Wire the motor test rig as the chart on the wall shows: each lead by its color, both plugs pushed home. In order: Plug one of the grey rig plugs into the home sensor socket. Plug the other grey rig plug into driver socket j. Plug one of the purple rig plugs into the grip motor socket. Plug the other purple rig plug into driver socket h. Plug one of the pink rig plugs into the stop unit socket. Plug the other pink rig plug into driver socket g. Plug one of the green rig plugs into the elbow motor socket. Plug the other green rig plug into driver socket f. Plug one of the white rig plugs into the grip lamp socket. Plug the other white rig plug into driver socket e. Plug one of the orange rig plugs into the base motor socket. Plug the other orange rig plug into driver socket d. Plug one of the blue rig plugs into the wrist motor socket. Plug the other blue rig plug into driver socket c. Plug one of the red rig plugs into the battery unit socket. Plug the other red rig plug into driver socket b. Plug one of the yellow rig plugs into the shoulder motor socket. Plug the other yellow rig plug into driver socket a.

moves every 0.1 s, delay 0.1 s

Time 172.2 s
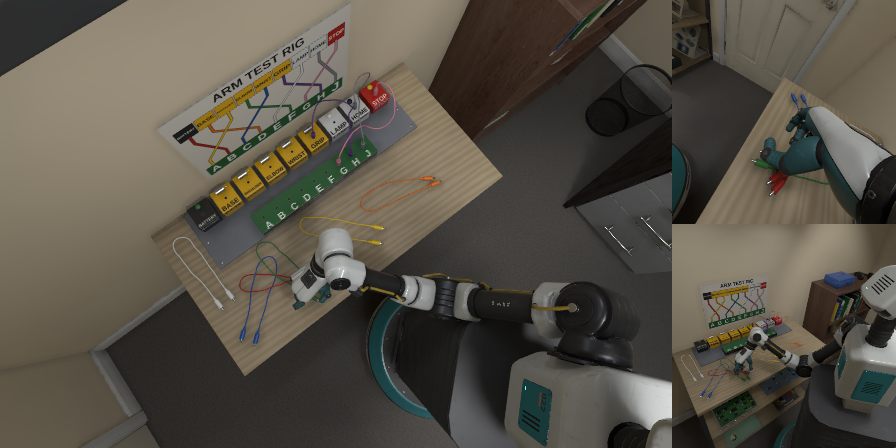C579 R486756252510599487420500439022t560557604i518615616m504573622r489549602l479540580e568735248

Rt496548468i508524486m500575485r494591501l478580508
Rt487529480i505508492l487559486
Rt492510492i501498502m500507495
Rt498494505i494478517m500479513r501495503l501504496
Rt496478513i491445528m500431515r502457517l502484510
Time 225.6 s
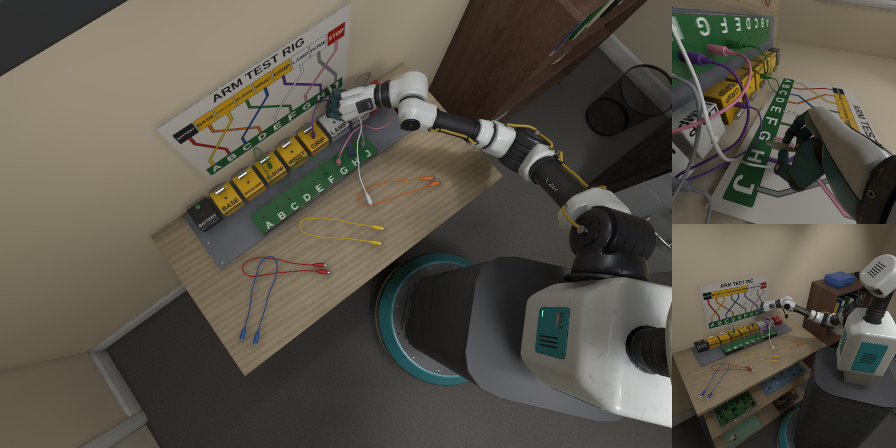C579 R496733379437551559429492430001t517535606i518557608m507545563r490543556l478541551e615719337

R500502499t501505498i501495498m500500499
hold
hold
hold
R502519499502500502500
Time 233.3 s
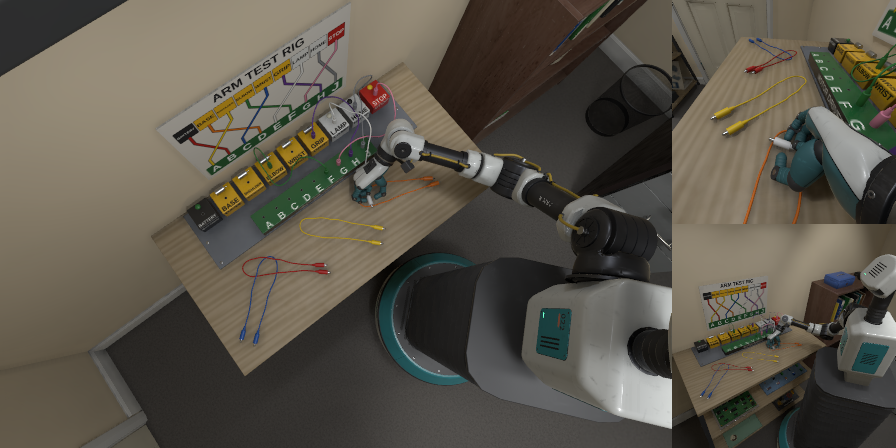C579 R526775322515585450405500470011t518528606i518565607m507543574r490540566l478539559e614730324

Ri500496501
Ri500496501
Ri500496501
Rt499498500i500495500
Rt500497500
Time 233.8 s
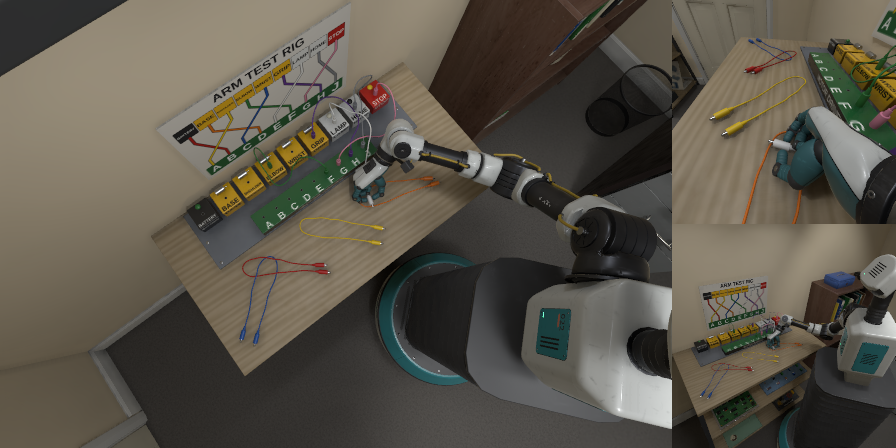C579 R526775322515585450405499470004t518533606i518561608m507543574r490540566l478539559e614730324

Ri501495500
hold
Rt499502500i500499499
Rt500507498i501495497m500500498r500501498l501501498
Rt500510496i501492495m500500497r500500497
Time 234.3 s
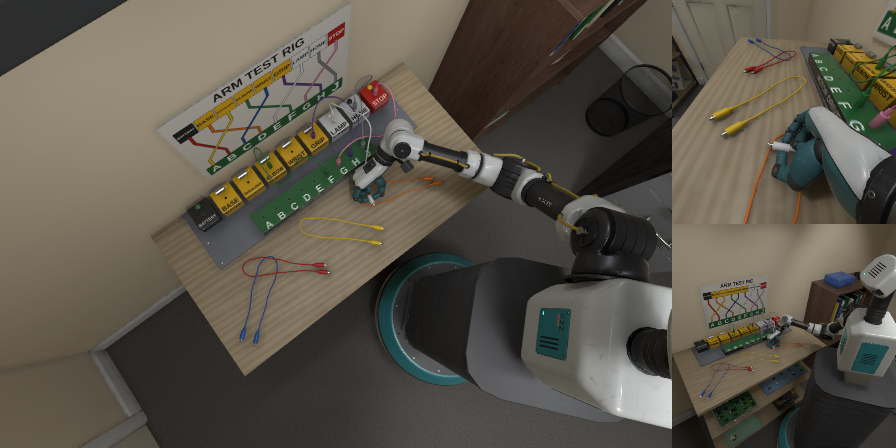C579 R526775322515585450405499470004t518532605i519558607m507543574r490540566l478539559e614730324

R502500499t500510496i501491496m500500497r500500497l501501497
R502494499i501491496m500500497r500500497
R502485499t501509496m500500497r500500497l500500498
R501476499i502490496m500500497r500500497l500500498
R501473499t500506497i501493497m500500497r500500497l500500498
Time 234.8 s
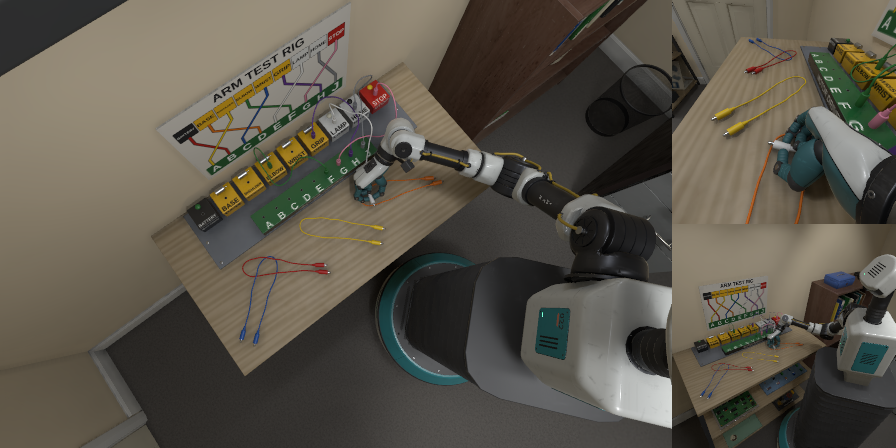C579 R526772322516585450405500470001t518535605i519557607m507544569r490540561l479540555e616729326

R501477499t500504499i501496499m500500497r500501497l500501498
R501483499m500500497l500501498
R500491498m500500497r500501498l500501498
Rm500501498r500501498l500501498
hold
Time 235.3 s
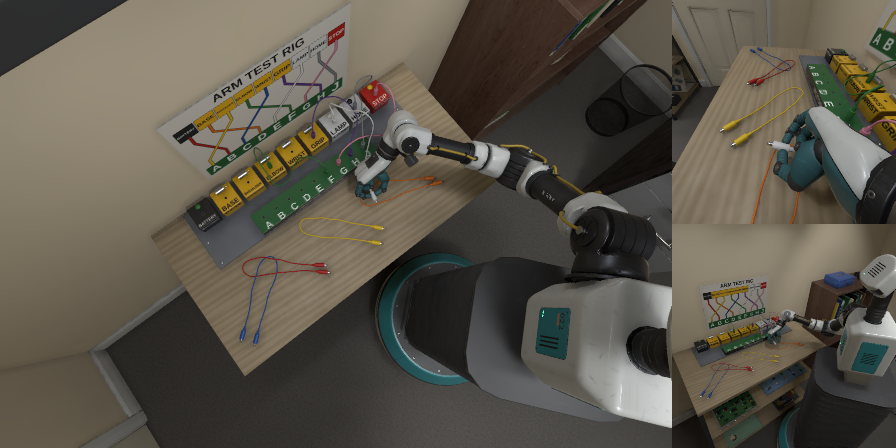C579 R526764322516585450405500470002t518534606i519557608m507544564r490541557l478541552e617726329

hold
Ri500495498m500501499r499501499
hold
hold
R500499500
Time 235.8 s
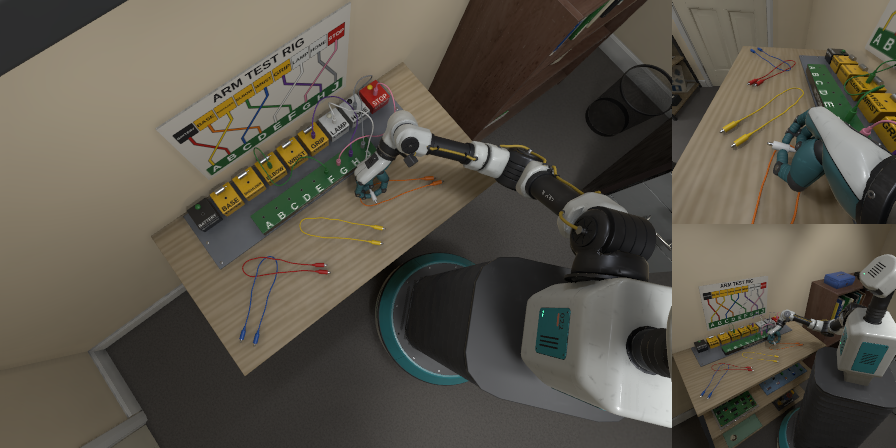C579 R526764321516585450405500470002t518534607i518557608m507545563r489542556l478542551e617726329

hold
hold
hold
R498481500
R494462503502500501500
R486444508511501504500t500506497i501495497r500501500
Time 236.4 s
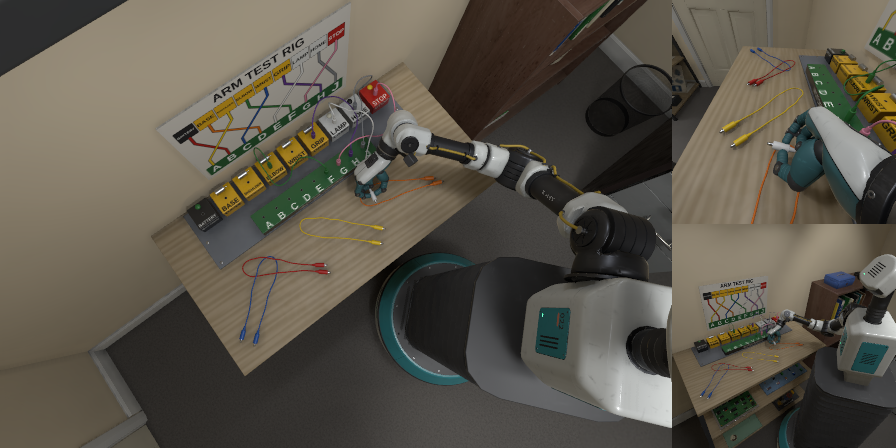C579 R526760322516585450405500470002t518534607i518557608m507545563r489542556l478542551e616724331

R479439511520501507500t500505497
R474441514526501509500t500506497
R471449515529502510500t501507497i501494497
R471460515531503510500t501508496i501493496
R472468514531502510500t501509496i502492496
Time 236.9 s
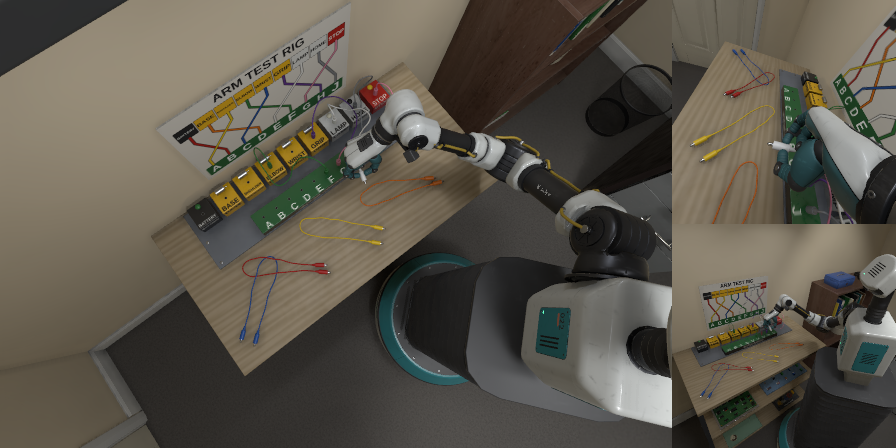C579 R513733331502599486404498473002t518534606i519557607m507545563r490543556l478542551e601723329

R474476512530502510500t501510495i502491495
R474481511530502510500t501511495i502490495
R475489509530502509500t501511494
R474495508531502509500t501512494
R473504506532502510500
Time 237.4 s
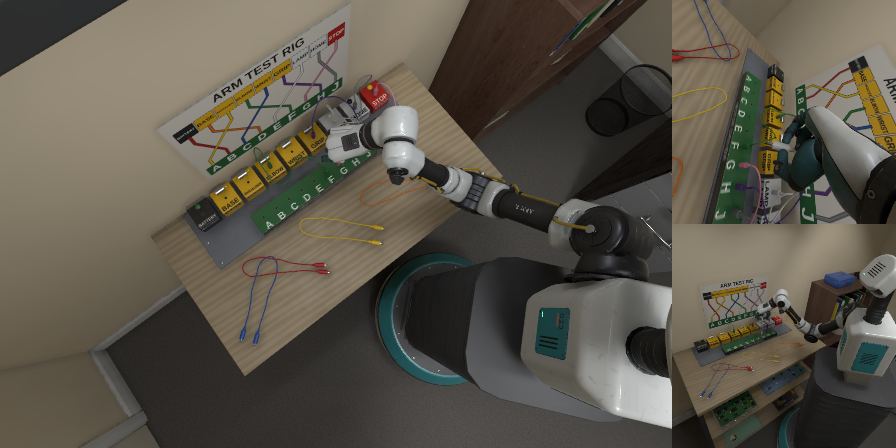C579 R499723340486592537403495475002t518534606i519556607m507545563r490543556l478542551e583731306

R474511504532502510500
R477521500531502509500
R479529495529502509500
R483541488525501508500
R487548483521500506500
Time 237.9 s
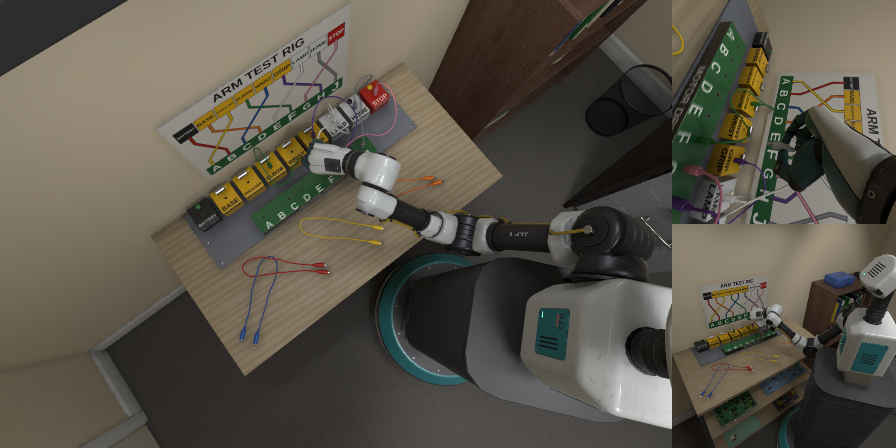C579 R486731342476559577403492477001t517535606i519556608m507545563r490543556l478542551e585738282

R492548481514499504500
R496539483507499502500
R499525488t501510495i501491496
R500512493t502509495i501493496
R501504497t501505497i500496498
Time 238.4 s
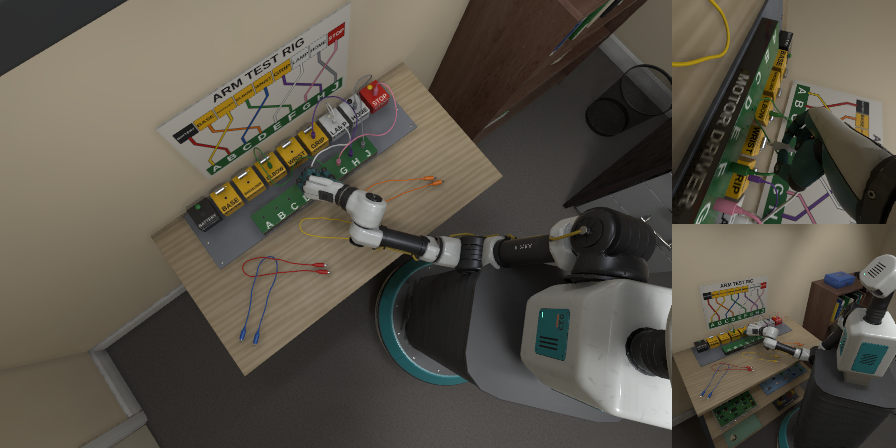C579 R482749336474545586404491475002t517534606i519556608m507545563r490543556l478542551e591741275

hold
hold
Ri501495498
hold
R501503500
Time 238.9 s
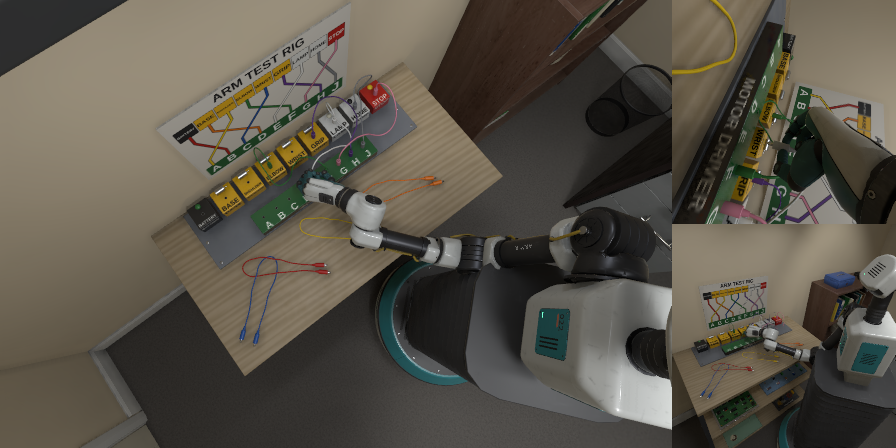C579 R483750336474545586404491475002t518534606i518557608m507545563r490543556l478542551e591741275

R502511501
R502516501
R501514500500500501500
R500509499
R501506499
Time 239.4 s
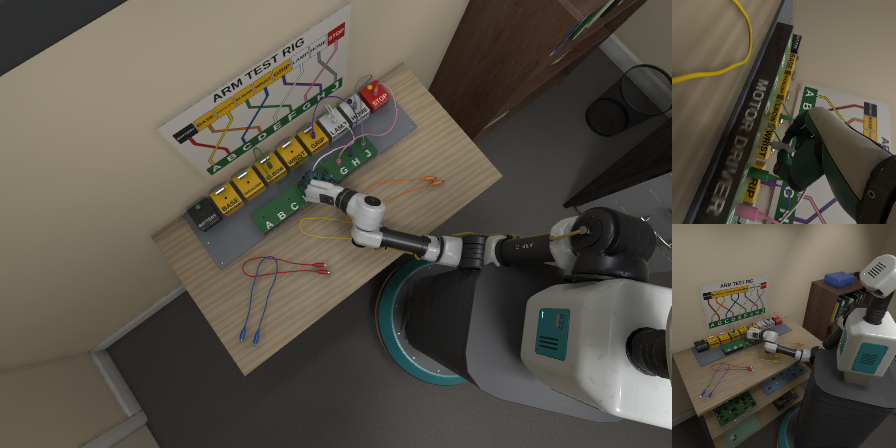C579 R483756336474545586404491475002t518534606i519557608m507545563r490543556l478542551e592742276

R501505499
R501504499
R501503499
hold
Rt501506498i501493497
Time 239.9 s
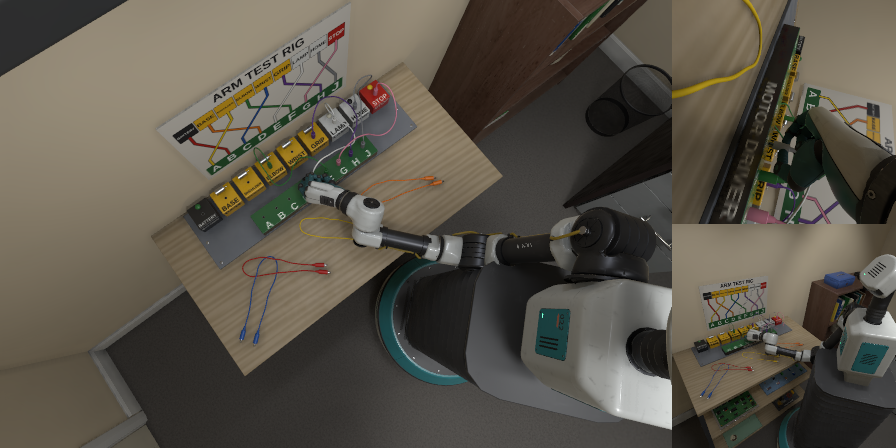C579 R483758336473544586404490475002t518534606i519557608m507545563r490543556l478542551e593742277

Rt501507497i501492496
Rt501509496i502491495
Rt501510496i502491495
Rt502511495i502490494
hold
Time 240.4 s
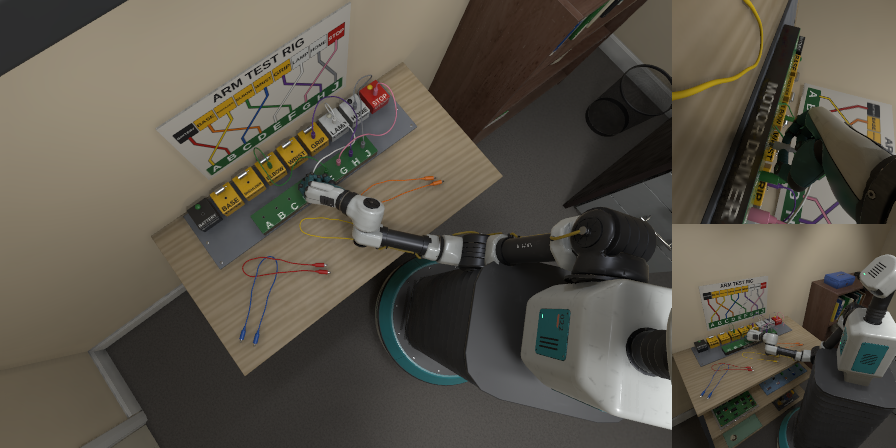C579 R483758336473544585404490475002t517535606i519557608m507545563r490543556l478542551e593742277

hold
R500501498t502513493i502488493
R500503497500500500500t503519488i504482488
R501506497500500502500t503520488
R503508499499500503500i501481487
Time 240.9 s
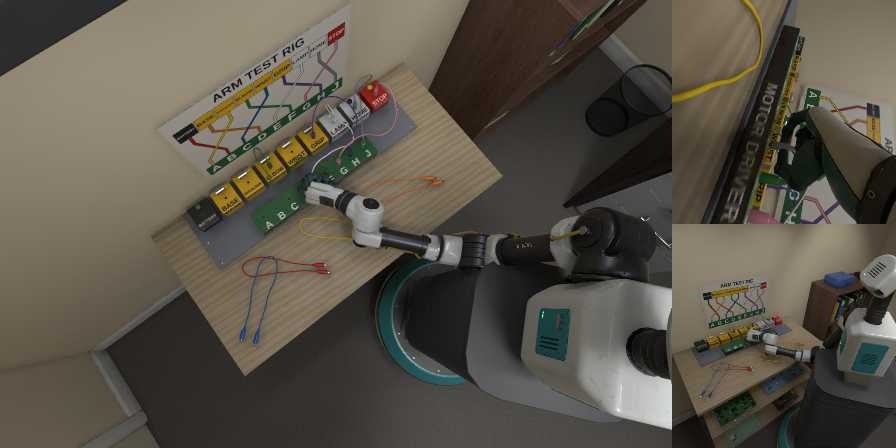C579 R482759336473544586404490475001t516535606i521556608m507545563r490543556l478542551e593742277

R503509499t506521487
R502510499499500502500
R501510499
R501507499
R501505498499500498500
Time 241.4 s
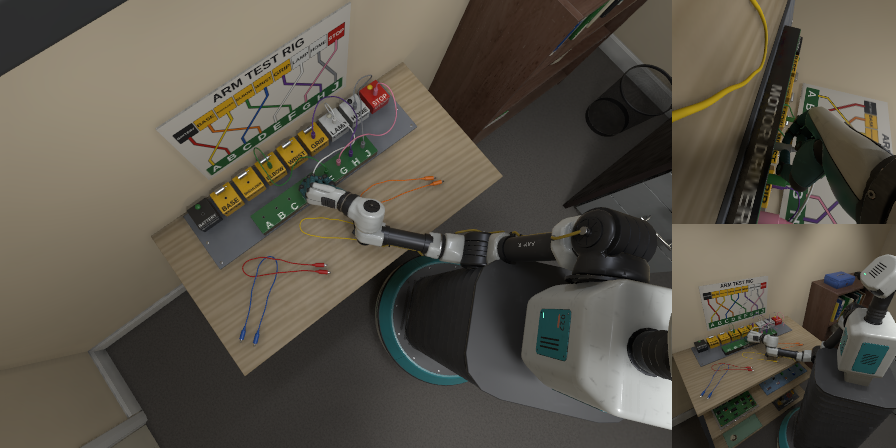C579 R483761336471543585404485475001t515535606i519556607m507545563r490543556l478542551e594742278

R501503498500500497500
R500502498
R500501498500501498500
hold
hold
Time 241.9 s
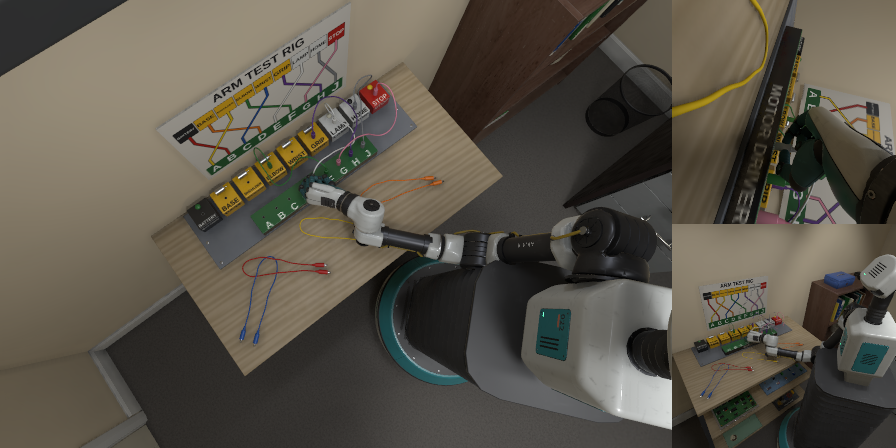C579 R483761336472544585404488475001t515535606i519556607m507545563r490543556l478542551e593742277

hold
R500500498t504511495i502490495
R500499498t499500500i500499500
R502497493t500498500i500502500
R503492489t500496501i500504500
R503478490t501493499i499509499m500499503r500499502l500499501
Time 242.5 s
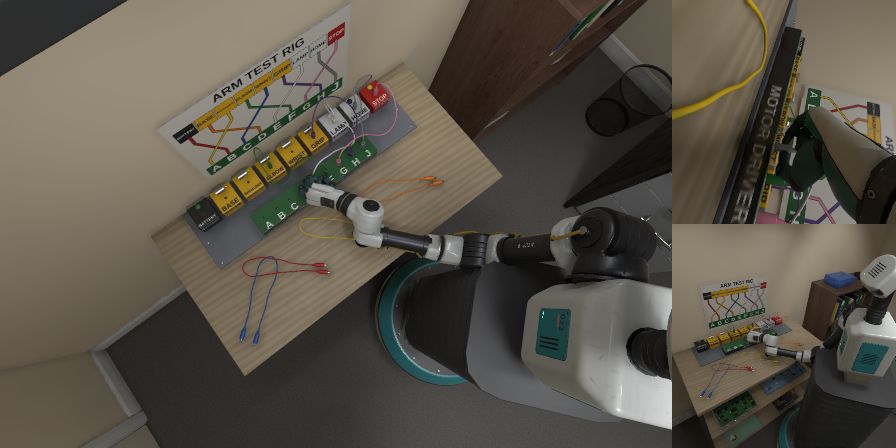C579 R483761334473545585404488475003t515533607i518558608m507545563r490543556l478542551e594742275

R503463495t502495500m500499506r500500504l501497503
R512462501498499498500t502498499i499505500r500499504l500499504
R522469505495497495500m499500506r501497504l501499503
R530480506491494491500m499500505r500497504l500501504
R532487506487492488500m500499505r500499504l501499504
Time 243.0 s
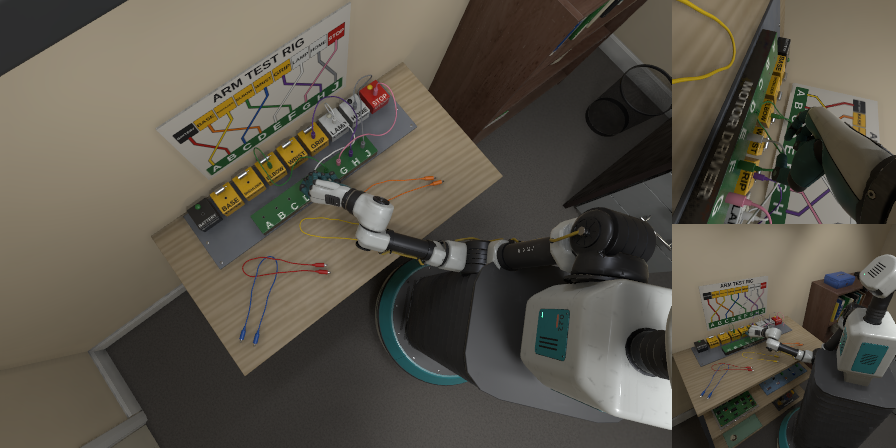C579 R489746334472550582404491473012t517528606i517566607m506544570r490541561l478540555e596743274

R535492506485490486500r500501503l501499504
R537496507483489484500r500500502
R538499507483489484500r500500502l500500501
R537499507483489484500
R535501507484490485500
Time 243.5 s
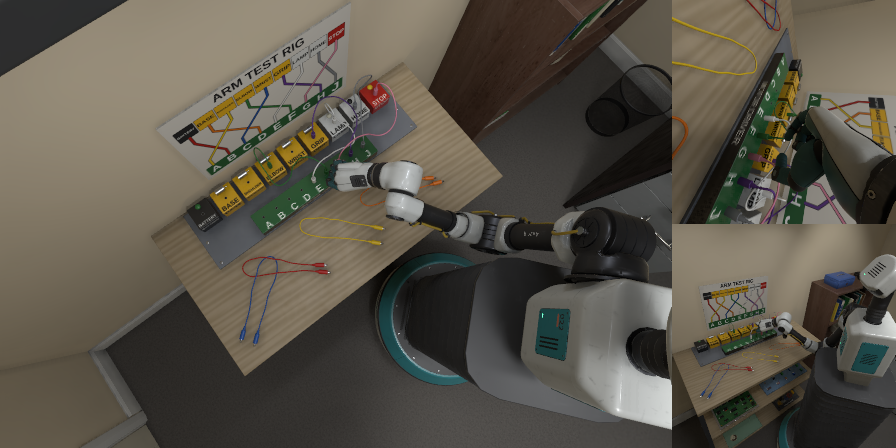C579 R507745337474576560411505456012t517528606i517566608m507543574r490540566l479539559e607741300

R533502507484491485500
R532503507485492486500
R532503507485492486500
R532504507485492486500
R533505507484491486500
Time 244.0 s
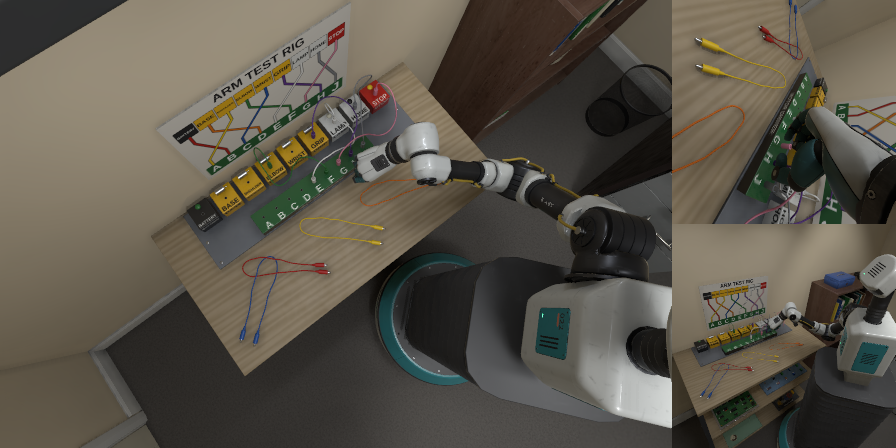C579 R525748339487593535422512439012t517528606i517566608m507543574r490540566l479539559e622724332

R534506508483491485500
R535506509483491484500
R538507510481490482500
R541508510480489481500
R542508510479488481500
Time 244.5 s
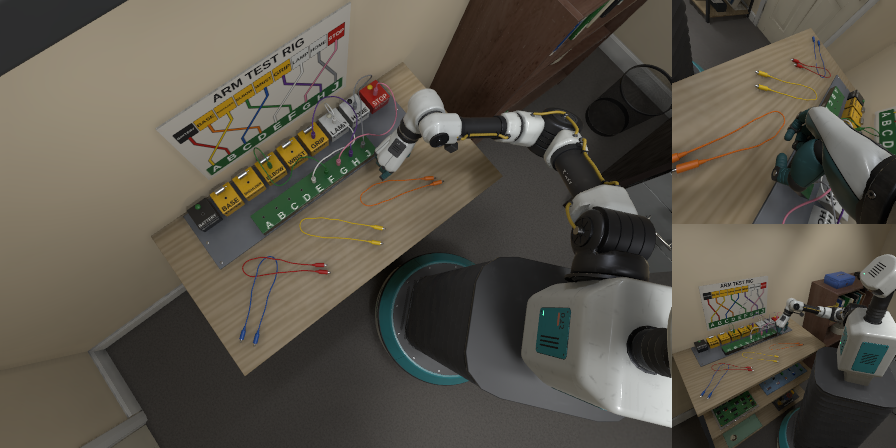C579 R544752341512599505439511422012t517528606i517566608m507543574r490540566l479539559e629704347

R541508509480488482500
R534507507483490484500
R525505505487493487500
R515502503493497493500
R510501502
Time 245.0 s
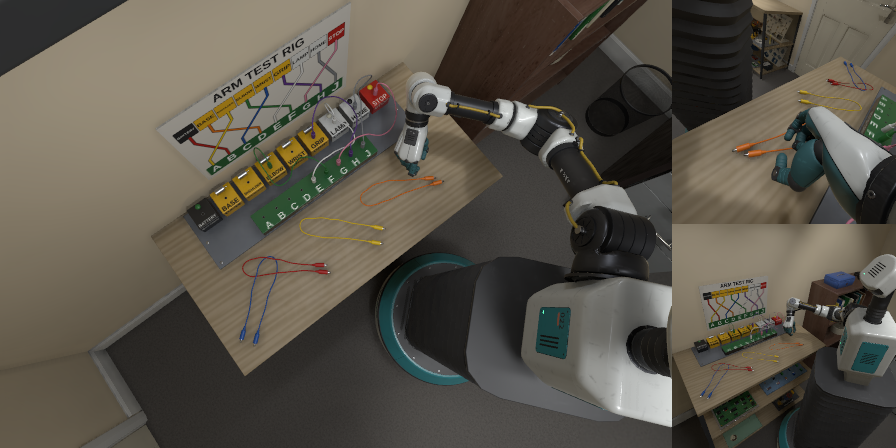C579 R562756344537591482456500410012t517528606i517566608m507543574r490540566l479539559e625708345

hold
hold
hold
R500498500500500499500
B497498504
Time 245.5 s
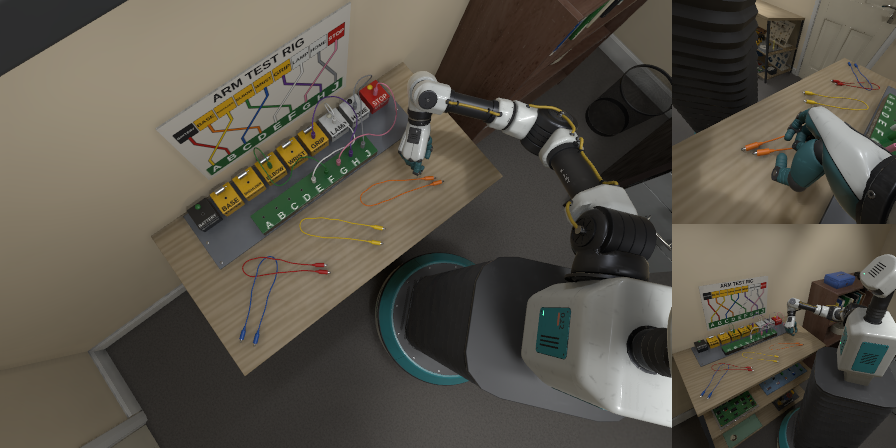C579 R564756344538590481456500410012t517528606i517566608m507543574r490540566l479539559e625707345

B491494513
R502499499 B485489522
B479485531
B474481538
B469477546
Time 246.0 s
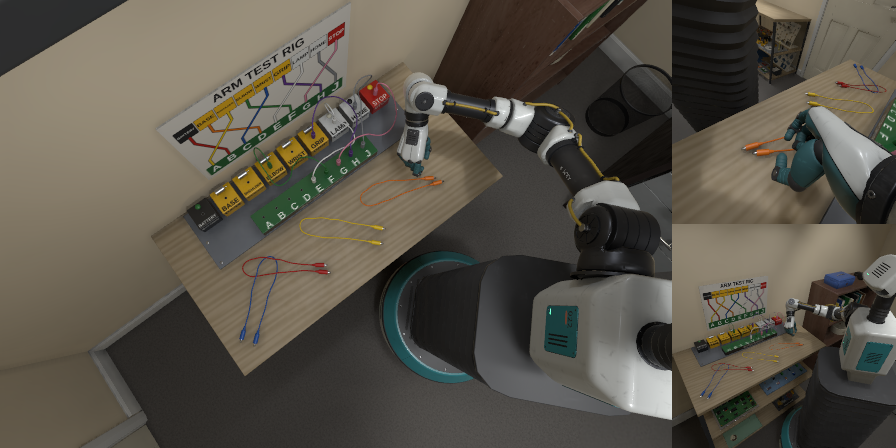C579 R563756343540590484463500407012t517528606i517566608m507543574r490540566l479539559e625707350

B466474551
B464473554
B462471557
B462471558
B461471558
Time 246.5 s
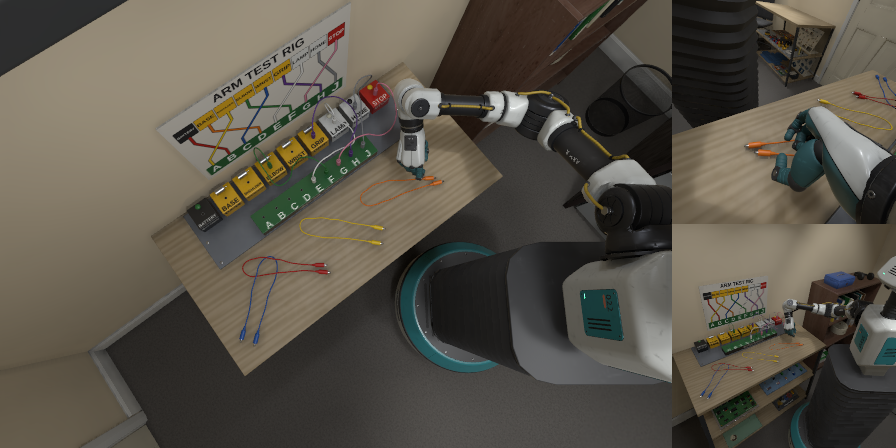C579 R563756341543590492481500402012t517528606i517566608m507543574r490540566l479539559e621707360

B463472555
B465474552
B469476547
B474480539
B479485531
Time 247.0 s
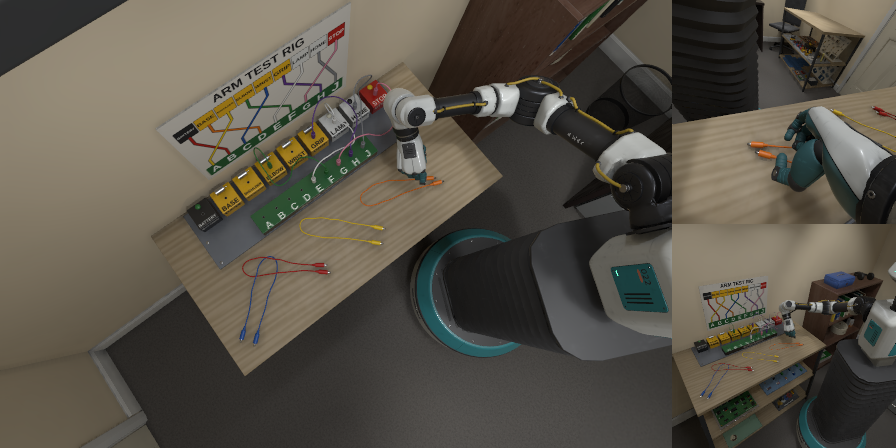C579 R564756340543590500500500400012t517528606i517566608m507543574r490540566l479539559e617707368

B484489524
B490493515
hold
hold
hold
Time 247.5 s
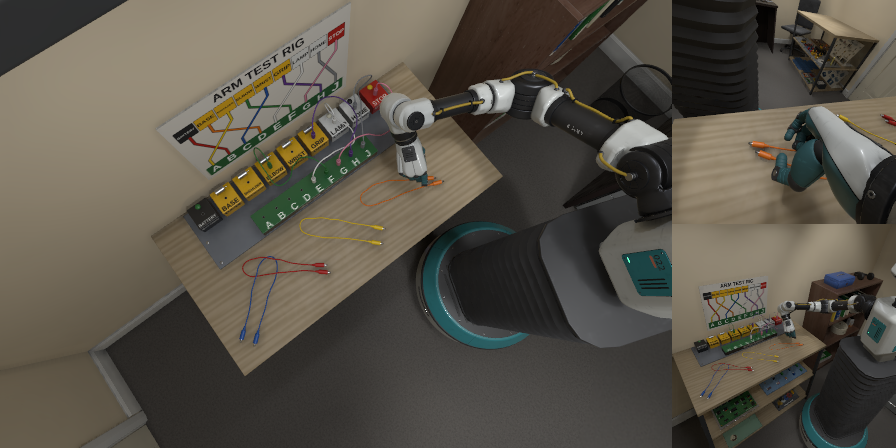C579 R564756339543590503506500400012t517528606i517566608m507543574r490540566l479539559e616707370

hold
hold
hold
hold
hold
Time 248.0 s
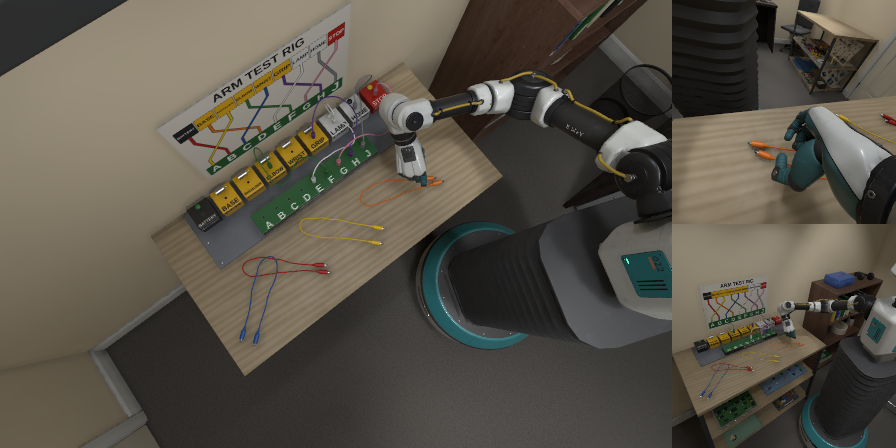C579 R563756339543590503506500400012t517528606i517566608m507543574r490540566l479539559e616707370

R502504499
R503510498
R503513498
R503511499
R503507499
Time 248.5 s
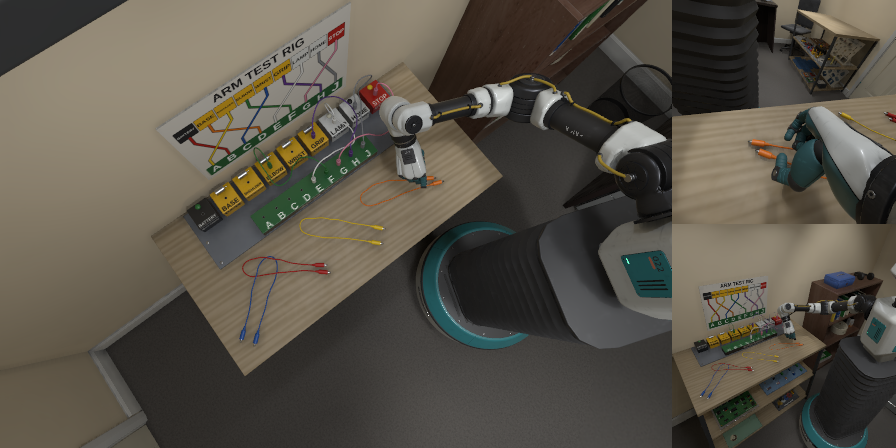C579 R564761339544590502506500400012t517528606i517566608m507543574r490540566l479539559e617710368

hold
R501499499
hold
hold
R510512503
R518524505
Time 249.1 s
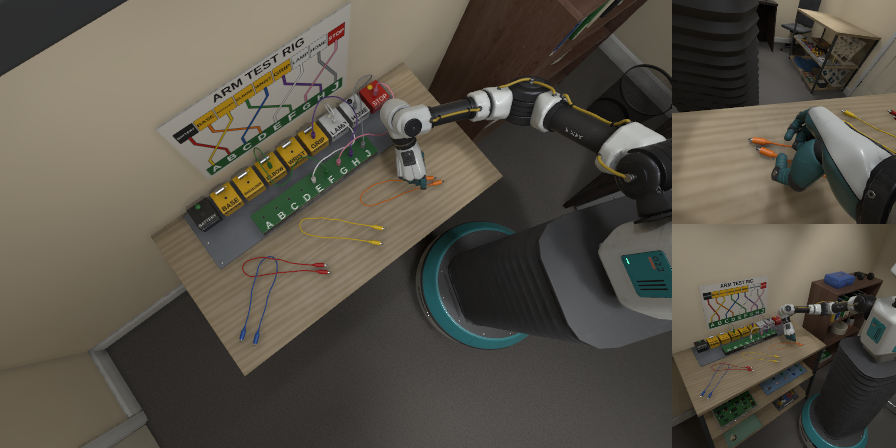C579 R565764339543590503506500400012t517528606i517566608m507543574r490540566l479539559e618711368

R518528506
R510521504
R504512504
R500505505
R499500509
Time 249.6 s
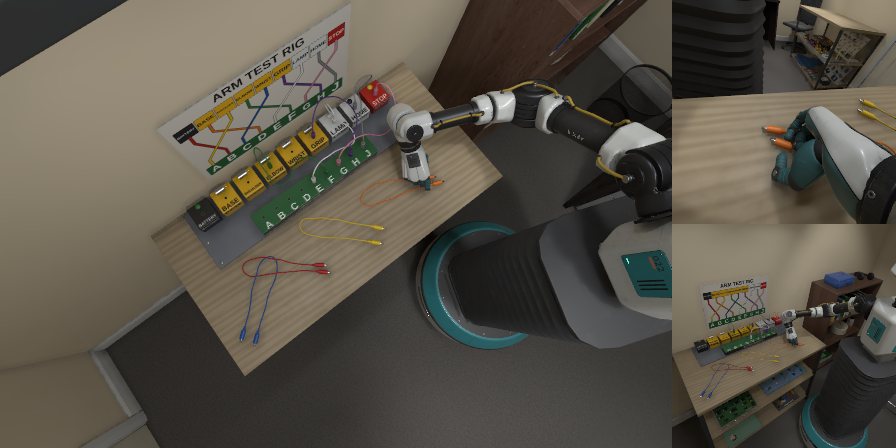C579 R570774342544590502506500400012t517528606i517566608m507543574r490540566l479539559e621714368

R500500510
R501504505
R501508498
R501506496
R501505497501500500500t499504501i500496501
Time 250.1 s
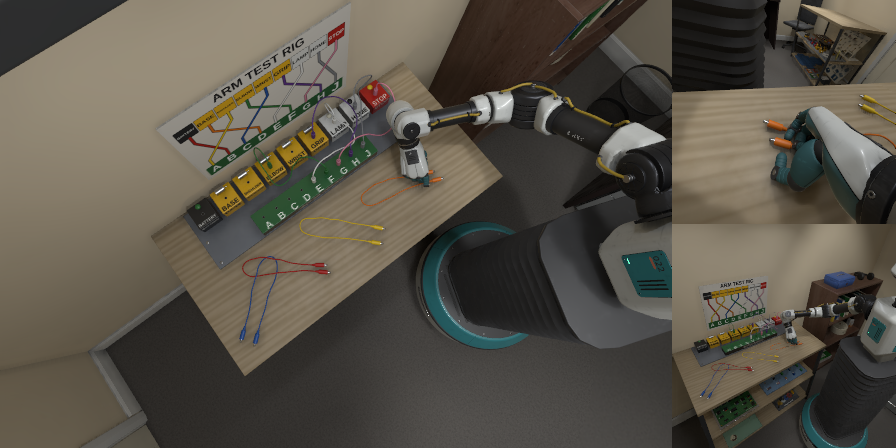C579 R570775344543590503506500400011t518528605i518565606m507543574r490540566l479539559e621714367

hold
hold
Rt499503501i500496501
hold
Rt499503500i500496501
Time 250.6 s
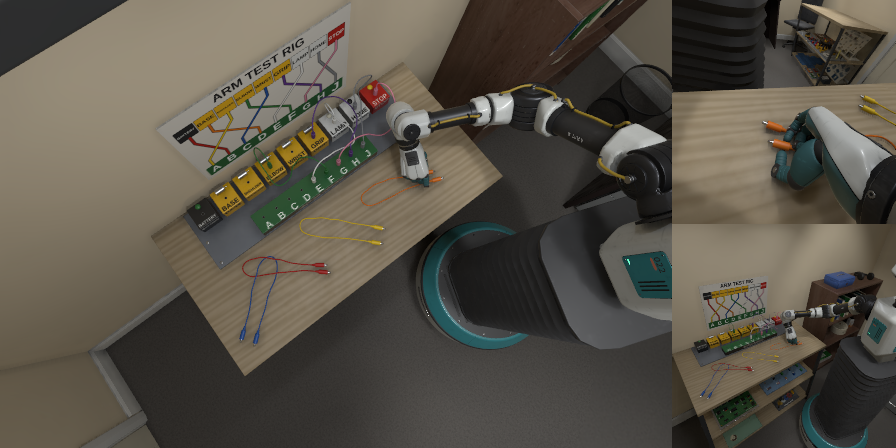C579 R569775344543590503507500400006t519532606i518561607m507543574r490540566l479539559e621715366

Rt498503500i500496501
R502505500t498503500i500496501
Rt498503501i500496501
Rt499500500i500499500
Rt500505498i501495498m500500498r500500498l500500498
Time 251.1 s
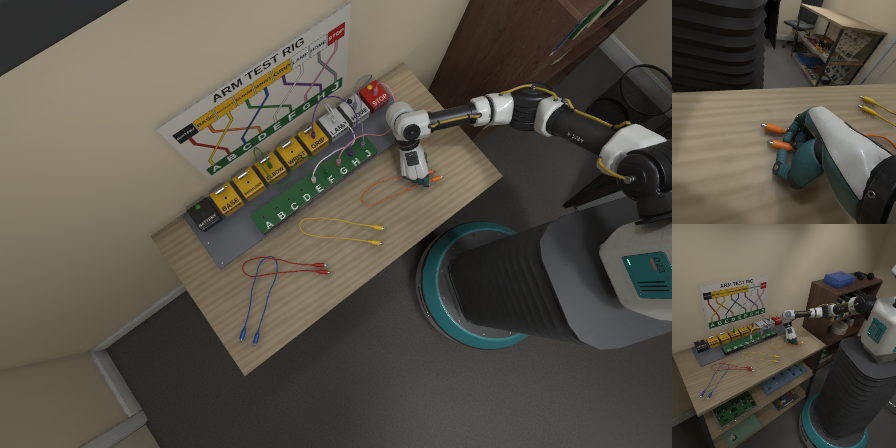C579 R569775343543590503507500400002t519534606i518560607m507543574r490540566l479539559e621715366

Rt500509496i502491496m500500497r500500497l501500497
R502503500t500509496i502490496m500500497r500500497
R502497500m500500497r500500497l501501497
R502490500m500500497r500500497
R502480499t500509496i500491496m500500497r500500497l501501498
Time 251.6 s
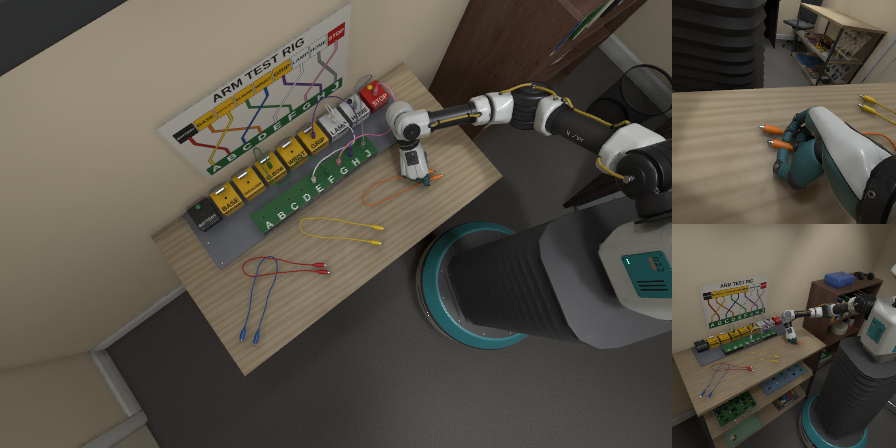C579 R570774344543590503506500400000t519536606i520558607m507543569r490540562l479540555e621713368

R502474499t500507497i500493498m500500497r500500497l500500498
R501474499t500504498i500496499m500500497l500500498
R501479499m500500497r500501497l500500498
R501488499t500504498m500500497l500501498
R500494499m500501498
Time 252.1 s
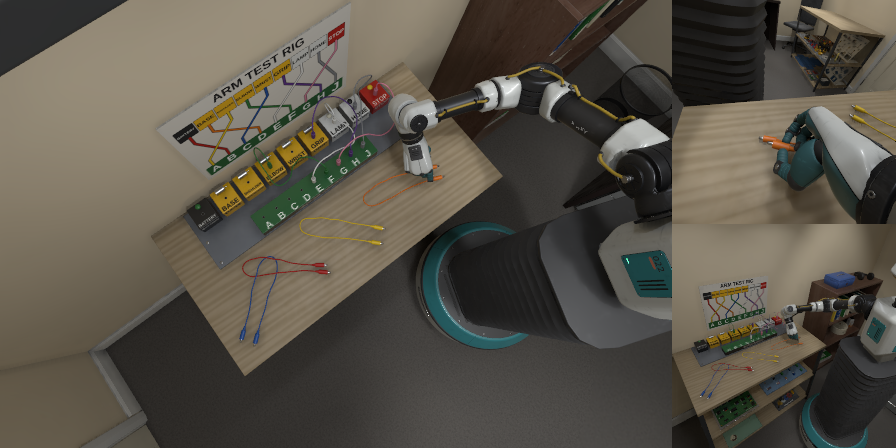C579 R570764344543590504507501400001t518535606i519558608m507543565r490541558l479540552e621705374

Rr499501499
hold
hold
R499495503504495504500m500501499r500501499l500501499
R495491506510490508500
R489487507515485513500
